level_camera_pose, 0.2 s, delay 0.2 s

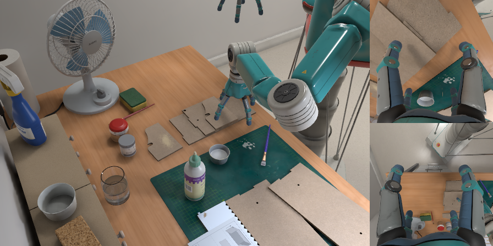R 186 583 1183, 0 100 0, -25 0 -97, 126, tips 0 -73 123, 72 0 123, 0 72 123, -72 0 123. L 156 789 884, -1 100 -3, 86 3 51, 126, tips 0 72 123, 75 0 122, 0 -74 122, -72 0 123. Camera 1610, -1 69 72, 100 1 0
R547646546500600500475500403126t500500500i500500500m500500500r500500500 L539697471499600497586503551126t500500500i500500500m500500500r500500500

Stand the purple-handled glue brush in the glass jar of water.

L557702459499600499588501548107t500493501i481500502m500521501r519500501
